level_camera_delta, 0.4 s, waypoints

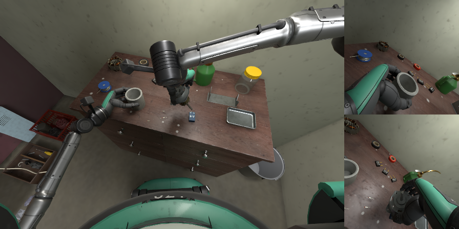R 20 355 305, 11 99 -3, 23 1 97, 64, tips 16 8 124, 21 86 125, 3 88 125, -12 85 122, -28 89 109. L -164 445 357, 85 38 36, 39 0 -92, 64, tips 16 -7 124, 21 -86 125, 4 -87 125, -13 -84 122, -28 -83 110. Camera 498, 1 85 52, 100 -1 0

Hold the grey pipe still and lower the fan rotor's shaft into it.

R416458525508499536485t499531495i500482498m500489499r500496500l501501499 L500500500500500500485t500469495i500516498m500510498r500504500l500500500
